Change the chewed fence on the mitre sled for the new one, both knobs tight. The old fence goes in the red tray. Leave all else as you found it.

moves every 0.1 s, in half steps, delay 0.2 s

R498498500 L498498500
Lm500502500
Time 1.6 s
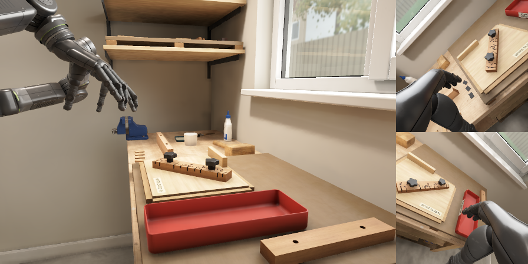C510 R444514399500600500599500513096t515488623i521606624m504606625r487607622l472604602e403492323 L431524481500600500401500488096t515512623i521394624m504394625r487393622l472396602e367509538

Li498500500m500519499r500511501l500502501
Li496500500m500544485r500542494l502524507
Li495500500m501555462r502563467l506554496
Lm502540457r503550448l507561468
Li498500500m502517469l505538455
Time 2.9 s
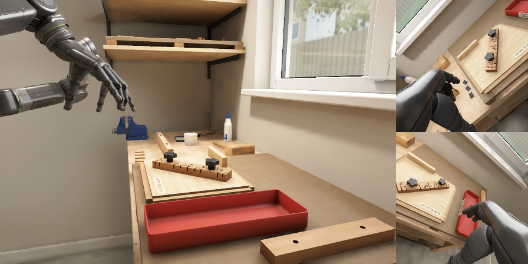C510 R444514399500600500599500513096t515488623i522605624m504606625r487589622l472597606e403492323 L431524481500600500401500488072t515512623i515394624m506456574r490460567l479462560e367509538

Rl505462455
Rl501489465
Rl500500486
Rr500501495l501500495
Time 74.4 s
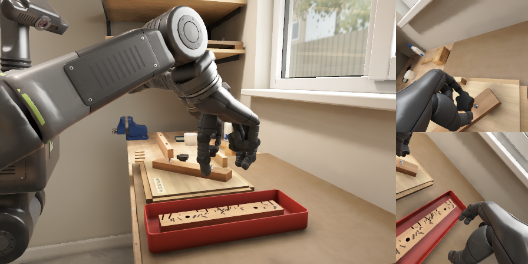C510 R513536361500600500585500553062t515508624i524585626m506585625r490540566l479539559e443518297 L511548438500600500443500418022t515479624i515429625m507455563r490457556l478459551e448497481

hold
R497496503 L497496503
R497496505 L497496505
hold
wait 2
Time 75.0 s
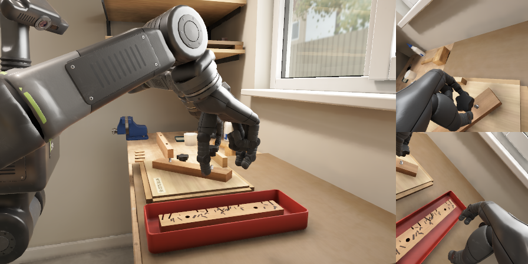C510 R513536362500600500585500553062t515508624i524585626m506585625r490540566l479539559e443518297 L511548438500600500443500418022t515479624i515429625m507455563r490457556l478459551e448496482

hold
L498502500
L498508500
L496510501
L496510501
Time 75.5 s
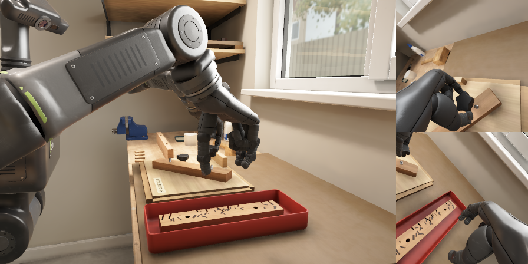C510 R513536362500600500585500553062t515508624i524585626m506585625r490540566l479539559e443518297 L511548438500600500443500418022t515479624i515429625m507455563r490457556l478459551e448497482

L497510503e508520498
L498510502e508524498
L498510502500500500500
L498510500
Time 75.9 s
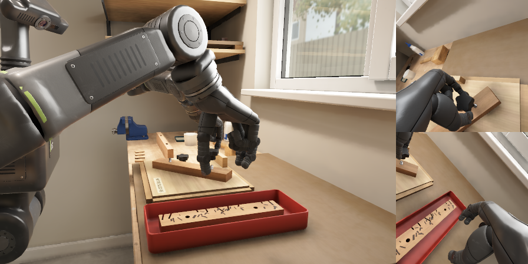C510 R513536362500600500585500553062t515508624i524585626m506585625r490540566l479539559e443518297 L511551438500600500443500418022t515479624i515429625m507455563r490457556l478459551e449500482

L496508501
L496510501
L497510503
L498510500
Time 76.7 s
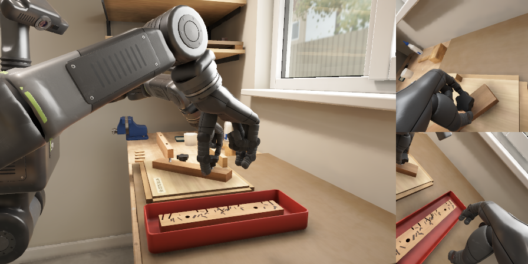C510 R513536362500600500585500553062t515508624i524585626m506585625r490540566l479539559e443518297 L511556438500600500443500418022t515479624i515429625m507455563r490457556l478459551e450503482

hold
L496498501
L498496502
L498498502
hold
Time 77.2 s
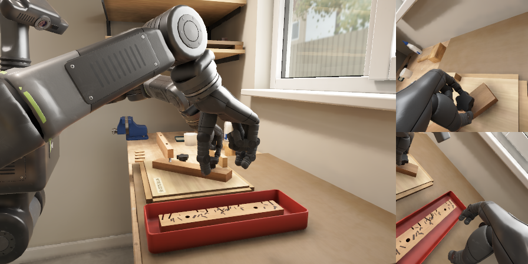C510 R513536362500600500585500553062t515508624i524585626m506585625r490540566l479539559e443518297 L511556438500600500443500418022t516479624i515429625m507455563r490457556l478459551e450503482

hold
hold
L497498503500544500500e498508539
L497498503500590500500
L497498505500614500500
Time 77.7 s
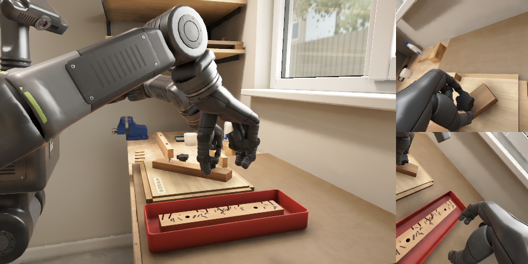C510 R513536362500600500585500553062t515508624i524585626m506585625r490540566l479539559e443518297 L511557438500600500441500419022t516479624i515429625m507455563r490457556l478459551e450504485

L497498505500616498500
L497498503500616498500
L497498503498614500500
L497498503498608500500
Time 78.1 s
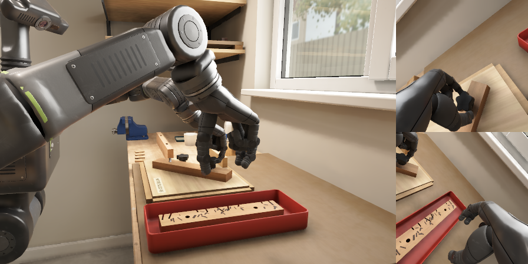C510 R513536362500600500585500553062t515508624i524585626m506585625r490540566l479539559e443518297 L511557438500600500400500493022t517479624i515429625m507455563r490457556l478459551e445508506

L499498504498600498500
L498498502498576498500e494526518
L498498502498540498500
hold
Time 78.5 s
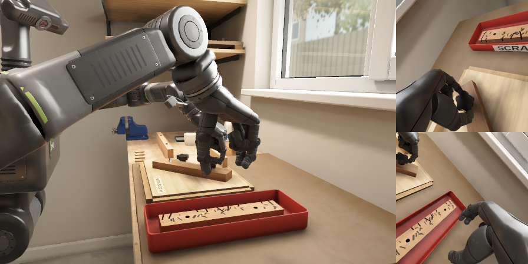C510 R513536362500600500585500553062t515508624i524585626m506585625r490540566l479539559e443518297 L511557438500600500415500552022t517478624i515428625m507455563r490457556l478459551e442515515

L498498502500502500500
hold
hold
Lt498491498i501511498
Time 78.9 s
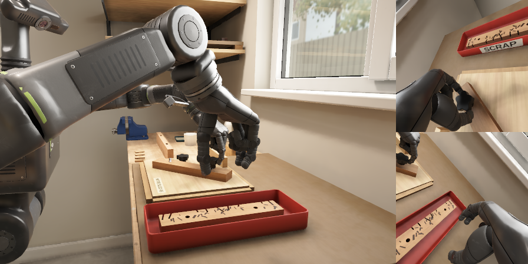C510 R513536362500600500585500553062t515508624i524585626m506585625r490540566l479539559e443518297 L511557438501600500421501561022t517478624i515428625m507455563r490457556l478459551e442515515

Lt499497500i500504500
Lt500501500i500499500
Lt500501500i500499500
L497498503t500502500i500498500
Lt500502500i500498500
Lt500505500i501495500m500501502r500501501l500501501
Lt499505500m500501505r500501502l501502503
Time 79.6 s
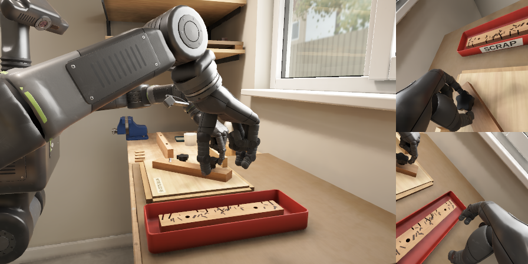C510 R513536362500600500585500553062t515508624i524585626m506585625r490540566l479539559e443518297 L511557439500600500421501561027t517481624i515425626m507455563r490457556l478459551e442515515

Li500497500m500502507r500502506l501502505
Lt499502500m500501507r500501504
L497496503m499500506r500501506
L488496511t499500500r500501505l500500502
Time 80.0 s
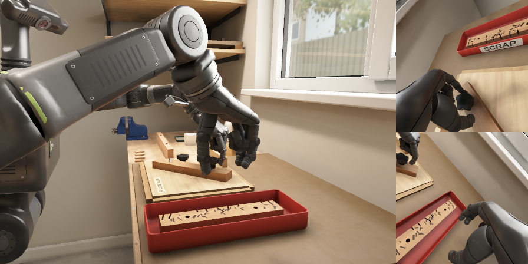C510 R513536362500600500585500553062t515508624i524585626m506585625r490540566l479539559e443518297 L511557439500600500421501561032t516486624i515421625m507457571r490459561l479461556e442515515

L479494517500498500500r500502503
L470494504500494500500m500500501r500500502l500500502
L464494487500488500500l500500502
L459496482500484500500i501508500
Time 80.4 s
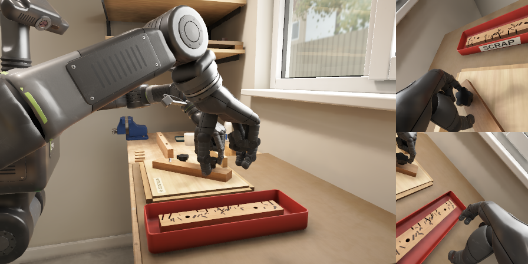C510 R513536362500600500585500553062t515508624i524585626m506585625r490540566l479539559e443518297 L508556440500600500420501560035t515486624i514414625m506457574r490460565l479461557e441514518

L457496491500484500500i502511500
L460498507500484500500i502512499
L470498521500484500500i501513499
L484498530500482500500i500511499
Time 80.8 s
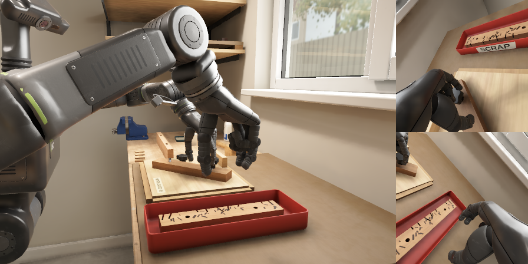C510 R513536361500600500585500553062t515508624i524585626m506585625r490540566l479539559e443518297 L501556437501600500414501551034t515486624i516417625m506457574r491459566l478461559e439512519

L498498537500482500500i499507500
L512500536500482502500i498502500
L522500534502482502500i497497500e497490503
L530500524502482500500i497494501e503488493
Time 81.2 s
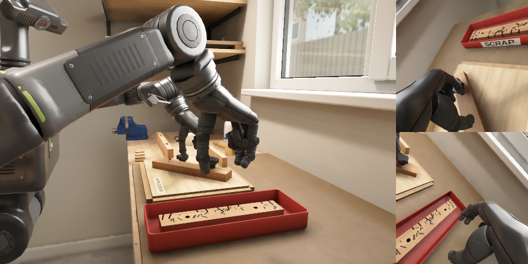C510 R513536362500600500585500553062t515508624i524585626m506585625r490540566l479539559e443518297 L500556444500600499408500540026t515485624i517432624m506457574r491459566l478461559e437512523

L534500513500484500500i498491501
L532502497500484500500i498489501
L527502482500484500500i499488501
L518500468500484500500i499489500
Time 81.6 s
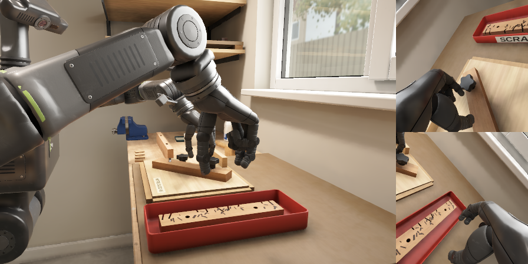C510 R513536362500600500585500553062t515508624i524585626m506585625r490540566l479539559e443518297 L505556447500600500405500531028t515485624i514427625m506457574r491459566l478461559e438510521

L506500460500484500500i500492500
L492498455500484500500
L482498455500484500500i502499500
L472498463500484500500i503503501
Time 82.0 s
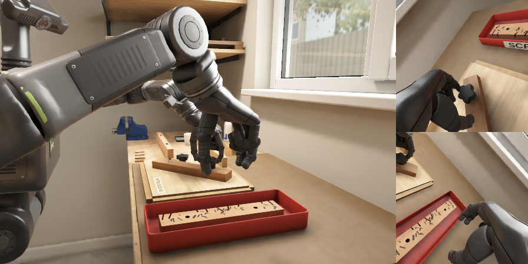C510 R513536362500600500585500553062t515508624i524585626m506585625r490540566l479539559e443518297 L507556438500600500402500518036t515486624i512413625m506457574r491459566l478461559e442509513

L465498473500484500500i503506501
L464498487500486500500i502509501
L466498501500486500500i501512500
L471500519500484500500i500513500e495486505
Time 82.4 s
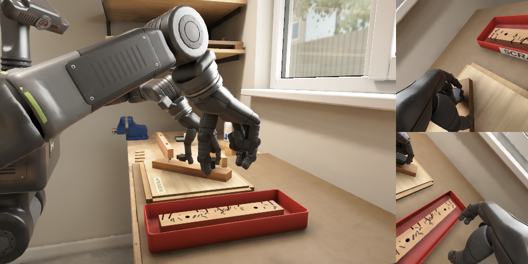C510 R513536362500600500585500553062t515508624i524585626m506585625r490540566l479539559e443518297 L503556434500600500400500509037t515486624i516412626m506457574r491459566l478461559e444508509

L478500531500482500500i499512499
L493500542502482500500i498508499
L506500546500480500500i497501499
L518500537500482502500i497496500
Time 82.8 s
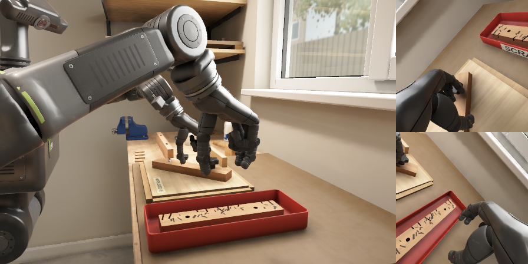C510 R513536362500600500585500553062t515508624i524585626m506585625r490540566l479539559e443518297 L498556437501600500400501499028t515486624i517429625m506457574r491459566l478461559e442506512

L526502527500482502500i497492501
L531502512502482500500i498490501
L534502497500482500500i498488501
L530500479500484500500i499489501
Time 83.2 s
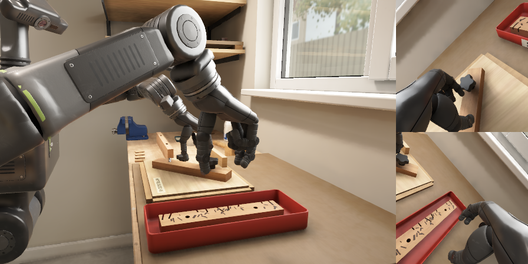C510 R513536362500600500585500553062t515508624i524585626m506585625r490540566l479539559e443518297 L502556443500600500401500486028t515485624i515429625m506457574r491459566l478461559e442506512

L524500468500484500500i500491501
L513498456500484500500i501495500
L502498453500484500500i502499500
L490498455500486500500i503502500
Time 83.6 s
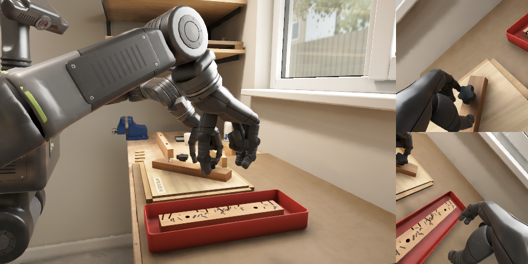C510 R513536362500600500585500553062t515508624i524585626m506585625r490540566l479539559e443518297 L508556437500600500404500473035t515486624i513414625m506457574r491459566l478461559e446506503

L481498461500486498500i502506500
L472498473500484498500i502508500e506492470
L466498487500484500500i501510500e502488481
L466498503500484502500i500511500
